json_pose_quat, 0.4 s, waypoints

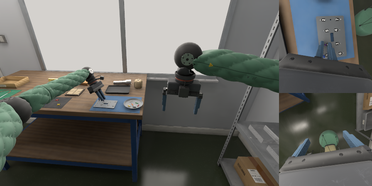R 639 -49 230, 0 0 -100, 0 -100 0, 110. L 974 448 29, -12 -50 -86, -97 23 0, 13. Camera 155 20 551, 86 17 -47, 19 -98 0
{"right": {"position": [0.639, -0.049, 0.230], "rotation": [0.001, 1.000, 0.000, -0.001], "gripper": 0.110}, "left": {"position": [0.974, 0.448, 0.029], "rotation": [0.207, 0.600, -0.755, 0.164], "gripper": 0.013}}

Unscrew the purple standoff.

{"left": {"position": [0.973, 0.448, 0.031], "rotation": [0.212, 0.551, -0.793, 0.147], "gripper": 0.000}}
